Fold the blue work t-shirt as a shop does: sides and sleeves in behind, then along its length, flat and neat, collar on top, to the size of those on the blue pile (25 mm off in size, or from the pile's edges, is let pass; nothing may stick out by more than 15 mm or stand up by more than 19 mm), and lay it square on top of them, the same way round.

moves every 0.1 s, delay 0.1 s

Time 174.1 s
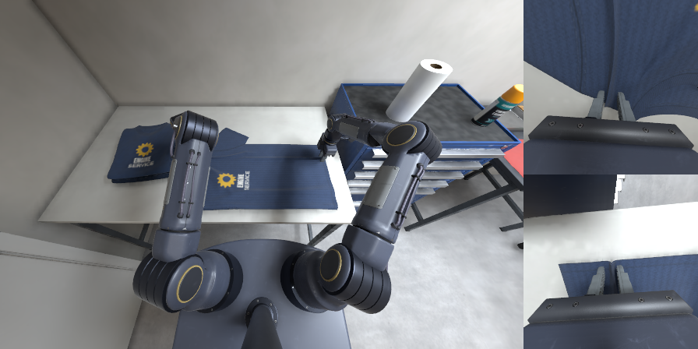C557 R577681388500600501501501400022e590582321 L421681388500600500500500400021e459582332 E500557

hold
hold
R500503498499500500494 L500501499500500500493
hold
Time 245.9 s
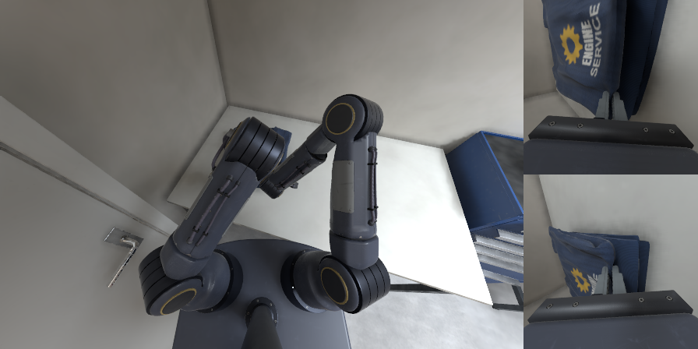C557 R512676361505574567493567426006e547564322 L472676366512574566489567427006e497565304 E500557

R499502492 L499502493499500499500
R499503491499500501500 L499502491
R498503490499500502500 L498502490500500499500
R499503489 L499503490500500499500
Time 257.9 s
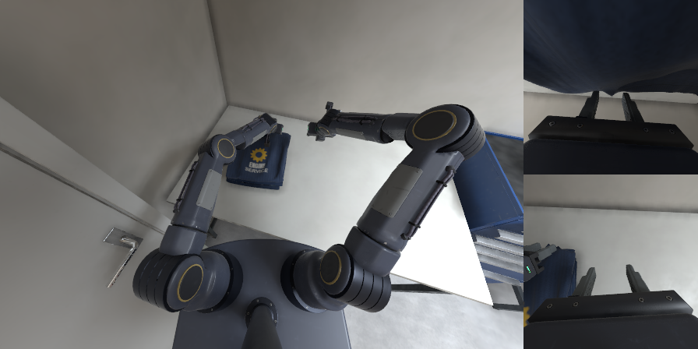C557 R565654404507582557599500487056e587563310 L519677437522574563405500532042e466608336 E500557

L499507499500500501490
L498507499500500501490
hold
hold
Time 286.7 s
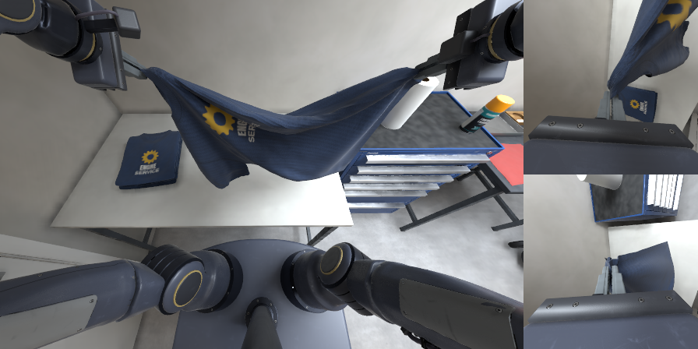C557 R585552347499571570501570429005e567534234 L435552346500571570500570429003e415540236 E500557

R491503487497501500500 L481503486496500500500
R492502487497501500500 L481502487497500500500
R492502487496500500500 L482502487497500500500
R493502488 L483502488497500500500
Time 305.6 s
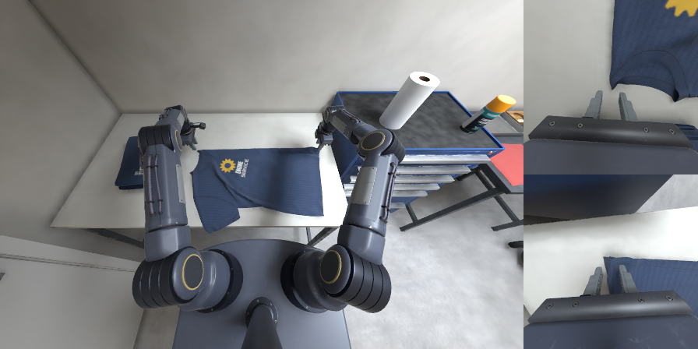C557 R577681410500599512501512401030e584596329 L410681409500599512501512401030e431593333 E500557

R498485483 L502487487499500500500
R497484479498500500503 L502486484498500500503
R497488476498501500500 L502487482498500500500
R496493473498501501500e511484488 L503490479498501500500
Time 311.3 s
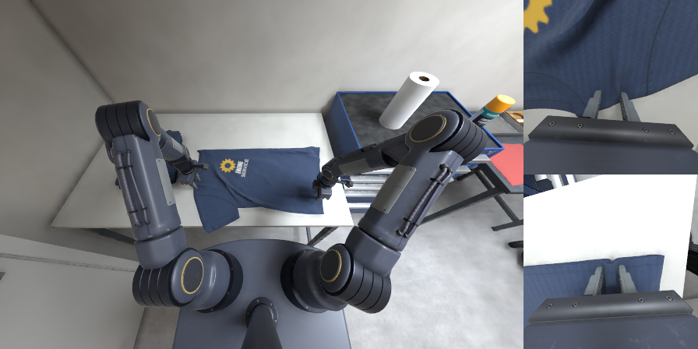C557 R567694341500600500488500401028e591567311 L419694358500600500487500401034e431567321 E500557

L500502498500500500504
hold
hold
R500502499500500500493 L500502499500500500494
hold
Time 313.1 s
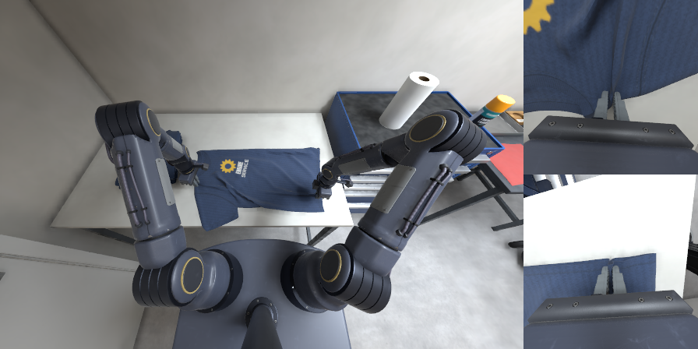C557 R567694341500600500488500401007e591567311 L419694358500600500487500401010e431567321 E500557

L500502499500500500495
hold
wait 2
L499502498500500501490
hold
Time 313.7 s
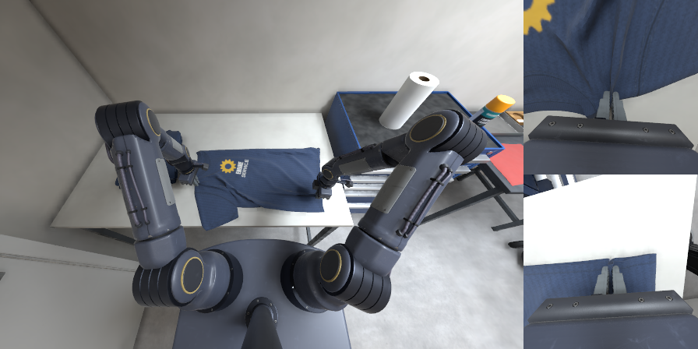C557 R567694341500600500488500401007e591567311 L419694358500600500487500401004e431567321 E500557

hold
L500502499
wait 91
R501497499 L500496499
R502491499500500500500 L499490499500499499500
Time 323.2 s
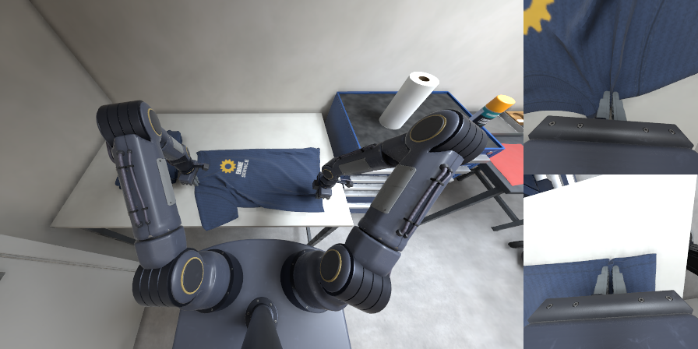C557 R567694341500600500488500401007e591567311 L419694358500600500487500401004e431567321 E500557

R503485500501500500495 L499484499501499499500
R504481500 L499480498
R504478499 L500477499501500500500
R504476500501499500500 L500476499
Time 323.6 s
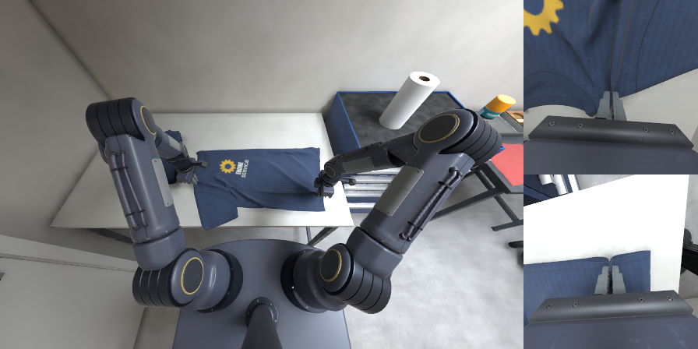C557 R568689341500600501488501401006e592563307 L418688358501600501488501401004e431563317 E500557

R504474500 L500473499501499500500e506484487
R504472501501499500500 L499471498
R505470501501499500500 L500468498502499500500
R505467502502499500500 L499467498502498500500
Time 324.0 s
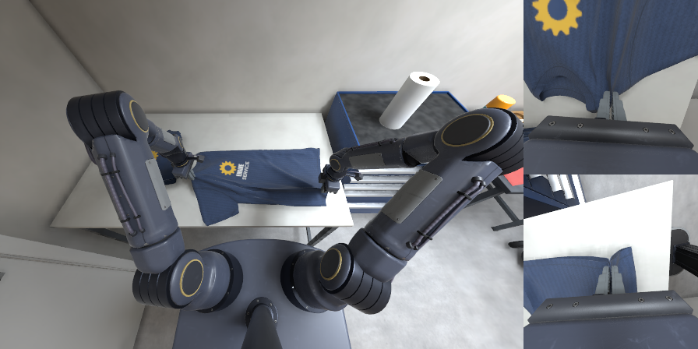C557 R570678342500600502489502401004e593557299 L418677357501600502489502401004e432556312 E500557

R505465502502499500500 L499465497502498500500
R505464502502498500500 L500464496
R505463502502498500500 L500462495502499500500
R506461502 L500460494502498500500
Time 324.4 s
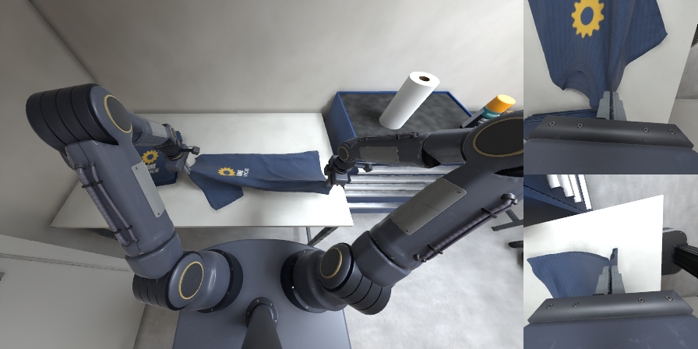C557 R572664343500600505491505401004e593550289 L418663357501600505491505401004e433547302 E500557

R505459502502499499500 L500458493502498500500
R505459502502498499500 L499458493502499500500e502484471
R504457502502498500500 L499457493502499500500
R504457501502499500500 L500457492502498500500
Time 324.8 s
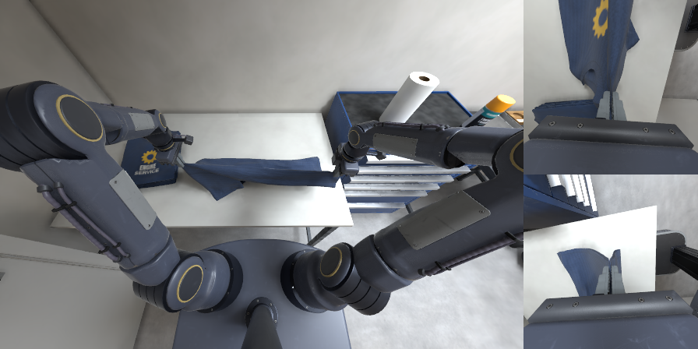C557 R574647344501600508493508401004e590543278 L418646354501600508493508401004e433540289 E500557

R502457501502499500500 L500456491502498500500
R501457500502498500500 L499457491502498500500
R500456498503498500500 L499457490502499500500
R500456497 L500456489502499500500
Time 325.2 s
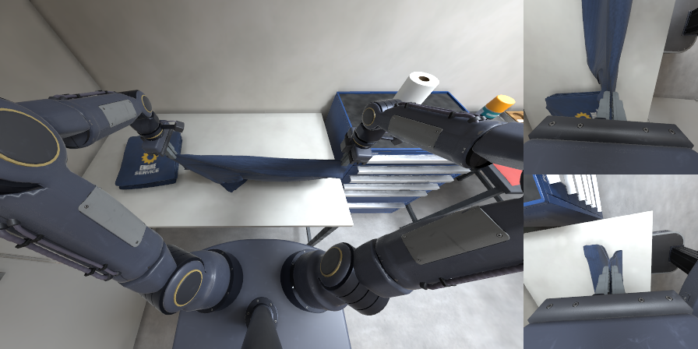C557 R575629345500599510495510401004e586539268 L418628351501599511495511401004e430535275 E500557

R501457495503499499500 L500456488502499500500
R501458493 L500458488502499500500
R501457491503499500500 L500458486503499500500
R500459490503499500500 L500460485503499500500
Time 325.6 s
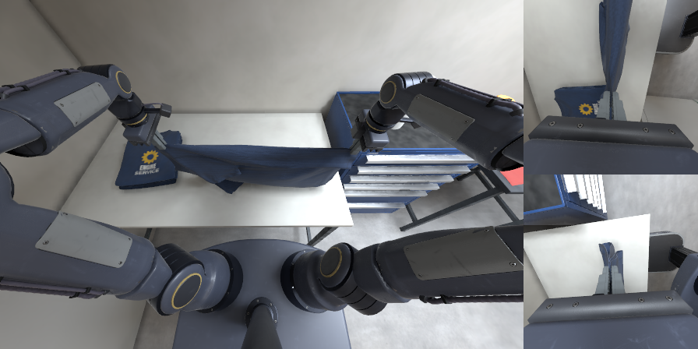C557 R575611344501599514497514401004e582536259 L419610347501599514497514401004e426534263 E500557

R501460489 L500461485502499500500
R501462489502499500500 L500462485502499500500
R501463489502499500500 L500464485
R501464487502499500500 L500465484502499500500
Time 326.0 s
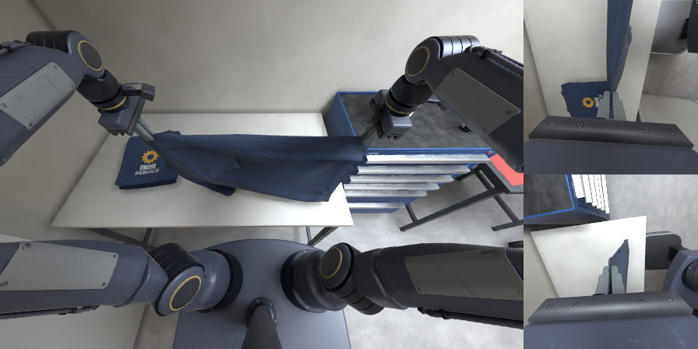C557 R575595340500598517498517402004e578535251 L419594341501598518498518402004e420536252 E500557

R501466487502499500500 L500467484502499500500
R501468487502500500500 L500469484502499500500
R501470487502500499500 L500471485
R501472487502499499500 L500472486502500501500
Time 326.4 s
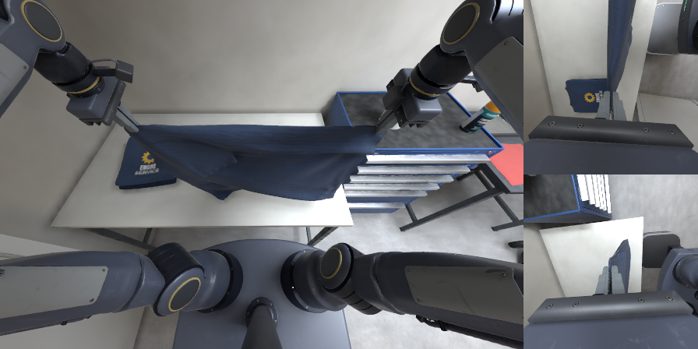C557 R576580335500598520499520402004e576534246 L419580335501598520499520402004e416538246 E500557

R501475488502499500500 L500475486502499501500
R501477489e493499493 L500477487
R501479490501500500500 L500479488501499500500
R501481491 L500481490501500500500
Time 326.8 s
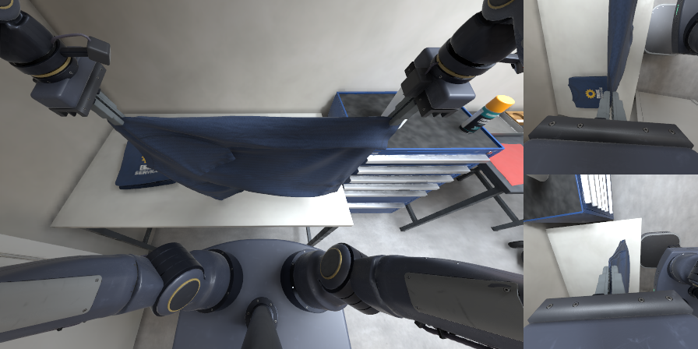C557 R576570330500597523500523403004e573534242 L419569330500597523500523403004e414539243 E500557

R500483492501499500500 L500484491501500500500
R501486493 L501487492
R501492495501500500500 L500492495
L500497498
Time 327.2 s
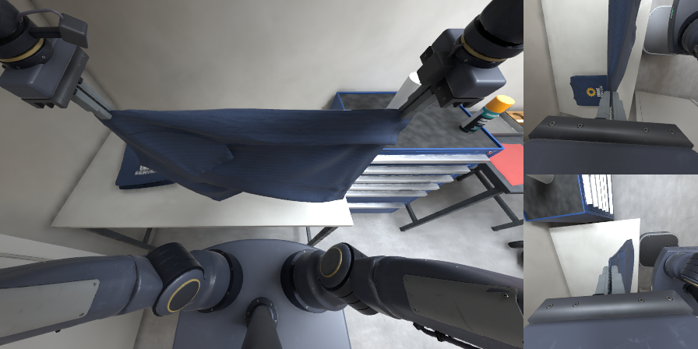C557 R576563327499597523501523403004e572534240 L419563326500597524500524403004e413540242 E500557

hold
L500500499
hold
hold
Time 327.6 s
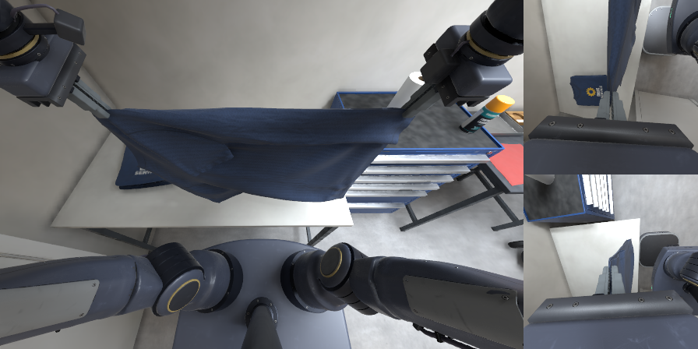C557 R576562327499597524500524403004e572534240 L419562326500597524500524403004e413540242 E500557

hold
hold
hold
hold
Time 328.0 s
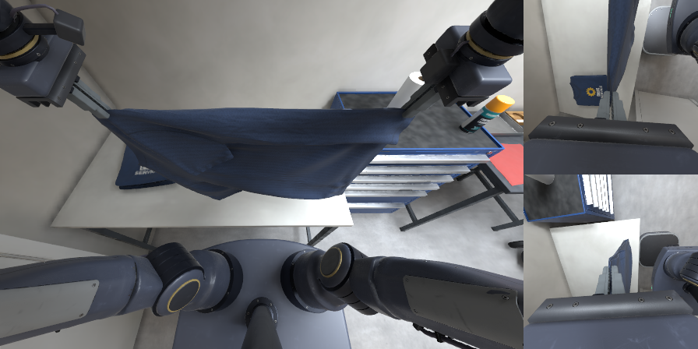C557 R576562327499597524500524403004e572534240 L419562326500597524500524403004e413540242 E500557

hold
hold
hold
hold
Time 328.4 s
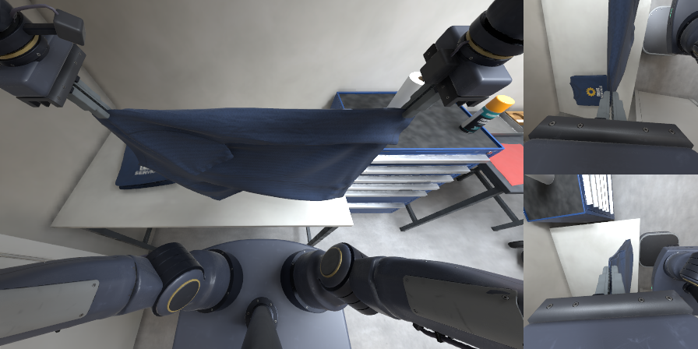C557 R576562327499597524500524403004e572534240 L419562326500597524500524403004e413540242 E500557

hold
hold
hold
hold
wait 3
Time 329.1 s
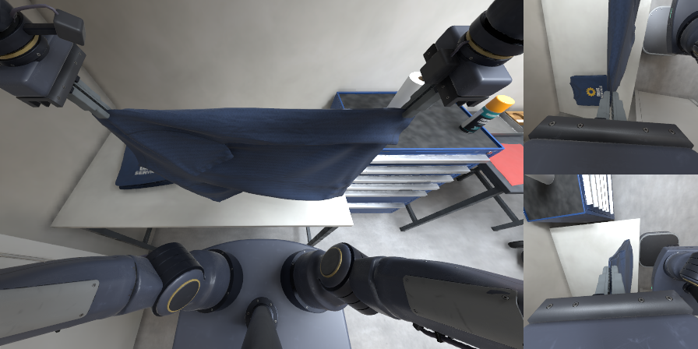C557 R576562327499597524500524403004e572534240 L419562326500597524500524403004e413540242 E500557

hold
hold
hold
hold
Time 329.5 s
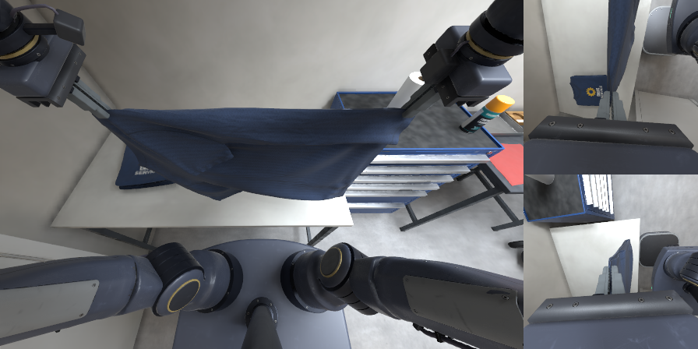C557 R576562327499597524500524403004e572534240 L419562326500597524500524403004e413540242 E500557

hold
R500499493 L500500494e493504496
R500500488 L500500488e490507492
R500501483 L499501483
R501502481499500499500 L500502481499500500500
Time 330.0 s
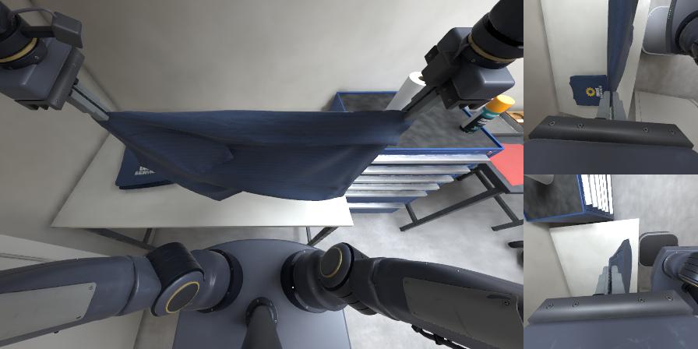C557 R576562324499597524500524403004e571534238 L419562323500597524500524403004e411541240 E500557

R501503480 L500503480
R501504480498500500500 L500504480499500500500
R500505479 L500506479499500500500
R501507480499500500500 L500507479498500500500
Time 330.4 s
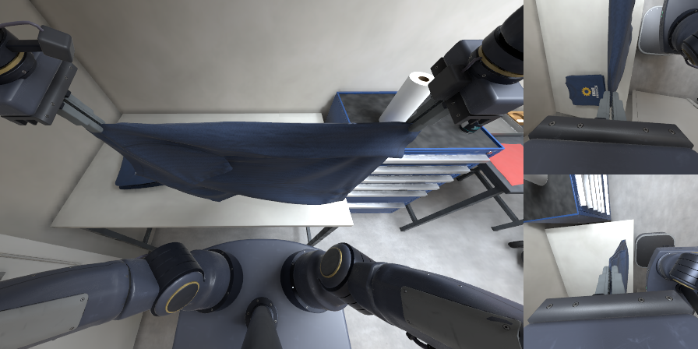C557 R576564317500597523500523403004e567535231 L419564316500597523500523403004e407545235 E500557

R501509480499500500500 L500509480
R501510481498500500500 L500510482498499500500
R501512484 L500511484
R501513487498500500500 L501513487498500501500
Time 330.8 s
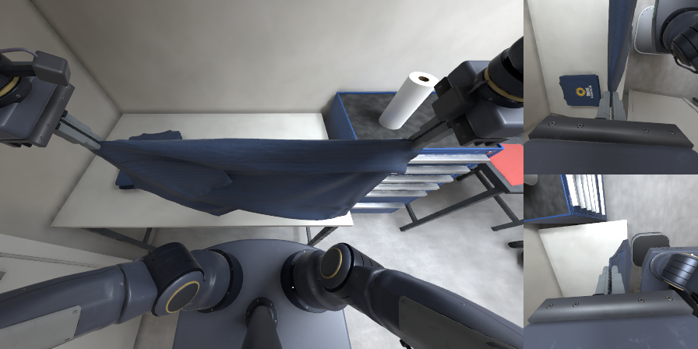C557 R576567309500598521500521402004e564537225 L419567308500598521501521402004e404548229 E500557

R501516490 L501516490
R500520491 L500520491
R500525492e491504489 L500524492
R501528494499500499500e491503491 L500528494499500500500
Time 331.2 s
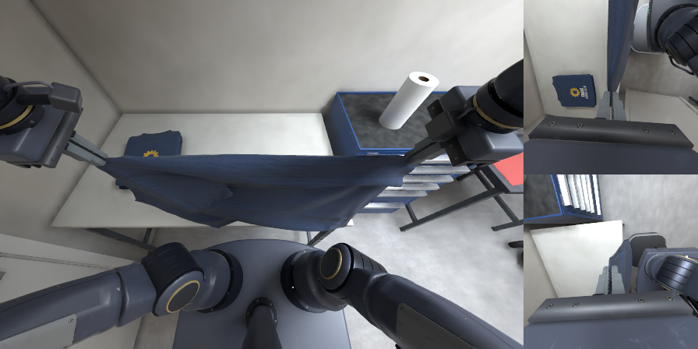C557 R576574304499598519500519402004e562539220 L419574303500598519500519402004e402552225 E500557

R501533495 L500533495
R501535496 L500535496
R501535498 L500535497
R501534500500500500500 L500534500500500500500
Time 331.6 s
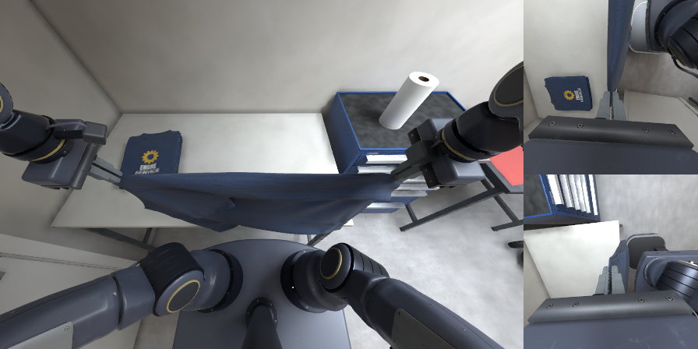C557 R576588302500598518501518402004e559540216 L419588301500598518500518402004e400556220 E500557

R501537502 L500536502e495507495
R501537503 L500536504e496506497
R500536505 L500535505e498503499
R500531507 L500531506
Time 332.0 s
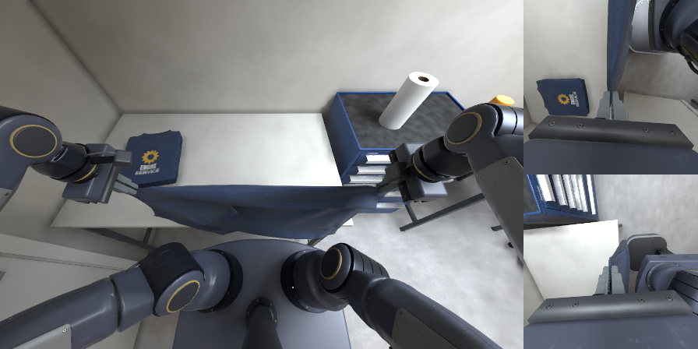C557 R576603303500598517501517402004e560540216 L419603302500598517500517402004e399559217 E500557

R501526512 L501526511
R501521517501500500500 L501520518501500500500
R501517527502500500500 L500516527502500500500
R500515535502500500500 L500515535
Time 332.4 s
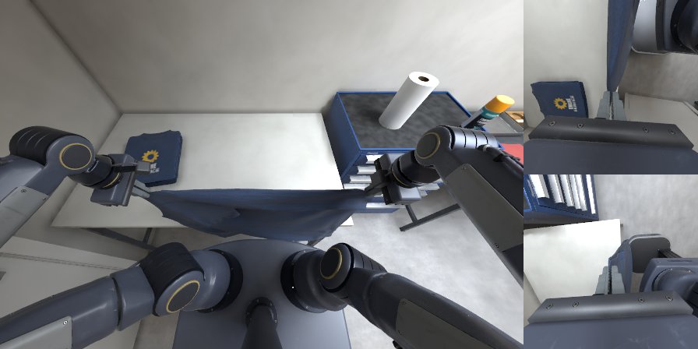C557 R576614307500598518500518402004e563538223 L419614306500598518500518402004e400556220 E500557

R500511540502500500500 L500512540502499501500
R501509541502500500500 L500509542
R501507539503500500500 L500506540503500500500
R501505537503500500500 L500504538504500500500
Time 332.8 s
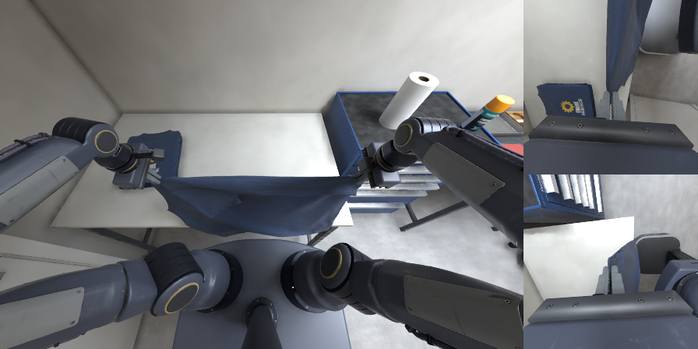C557 R576620323500598520500520402004e572534238 L419620321500598519501519402004e406545235 E500557

R500503536504500499500 L499503536504500500500
R500503535 L500502536504500500500
R500503535504500500500 L500501536504500500500
R501502534504500500500 L500501535504500500500
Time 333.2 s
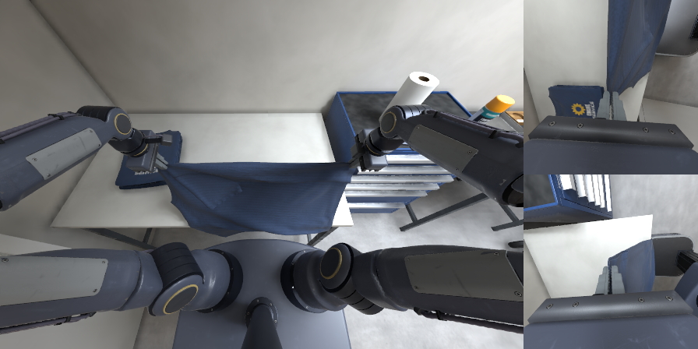C557 R576622338500597523500523403004e579535252 L419622337500597523501523403004e417537250 E500557

R501501533 L500501534503500500500
R500501533503500500500 L499501533503500500500
R500501532504499500500 L499501533503500500500
R500501531504500500500 L499501532504500500500
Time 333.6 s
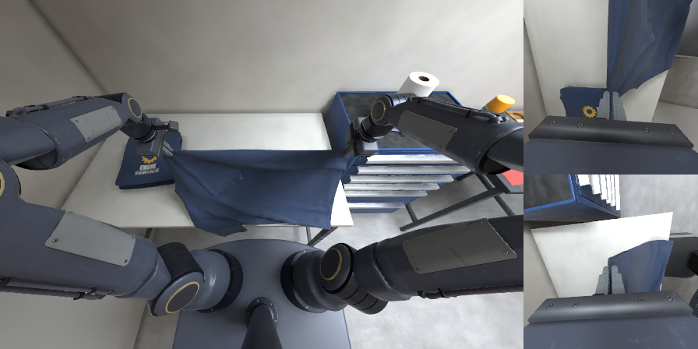C557 R576623353500596527500527404004e584537264 L419623351500596527500527404004e430533265 E500557

R500500529503500500500 L500500529e516503528
R500500529503500500500e509510525 L500500529503500500500e515504527
R500500528503500499500 L500500529504500501500
R500500527503500499500 L499500527
